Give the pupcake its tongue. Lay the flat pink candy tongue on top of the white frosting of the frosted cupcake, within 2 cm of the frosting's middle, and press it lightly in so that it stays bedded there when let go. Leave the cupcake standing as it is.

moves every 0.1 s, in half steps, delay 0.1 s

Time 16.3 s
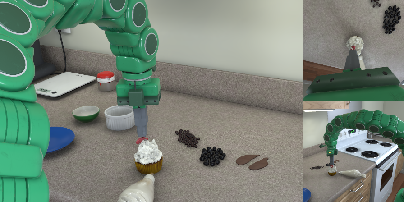C521 R485624522500600500599500486000e450533469

hold
hold
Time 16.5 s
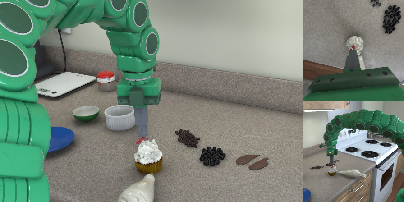C521 R485624522500600500599500486000e451533469

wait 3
R498506501
R500514500
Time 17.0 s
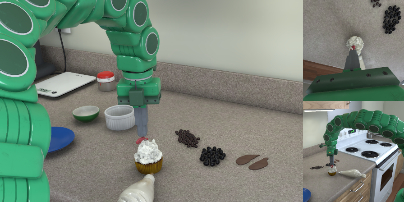C521 R485624523500600500599500486000e451533469

R500516500
R500514500
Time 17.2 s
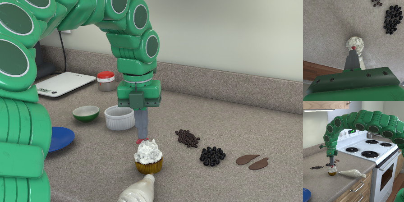C521 R485626523500600500599500486000e451534469

R500510500
R500508500
